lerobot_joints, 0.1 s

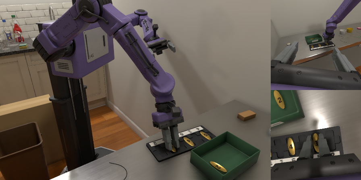R joints 128 4 4 91 125 31 73, 598 -298 26, 28 -25 -93, -67 -74 0, 18. L joints 130 77 38 143 -48 12 114, 446 85 241, 58 -80 -13, -80 -54 -25, 94. Torso joints 762. Camera 714 -847 501, -37 82 -43, 92 40 -3
{"right_j1.pos": 127.6, "right_j2.pos": 3.9, "right_j3.pos": 3.5, "right_j4.pos": 91.3, "right_j5.pos": 125.1, "right_j6.pos": 31.0, "right_j7.pos": 73.2, "right_grip.pos": 20, "left_j1.pos": 130.5, "left_j2.pos": 77.1, "left_j3.pos": 37.8, "left_j4.pos": 142.6, "left_j5.pos": -47.9, "left_j6.pos": 12.0, "left_j7.pos": 114.1, "left_grip.pos": 100, "t1.pos": 761.8}

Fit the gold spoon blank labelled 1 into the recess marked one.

{"right_j1.pos": 127.2, "right_j2.pos": 3.2, "right_j3.pos": 5.7, "right_j4.pos": 87.5, "right_j5.pos": 126.2, "right_j6.pos": 35.6, "right_j7.pos": 70.1, "right_grip.pos": 0, "left_j1.pos": 130.1, "left_j2.pos": 77.2, "left_j3.pos": 38.1, "left_j4.pos": 142.5, "left_j5.pos": -48.3, "left_j6.pos": 11.9, "left_j7.pos": 114.4, "left_grip.pos": 100, "t1.pos": 762.1}
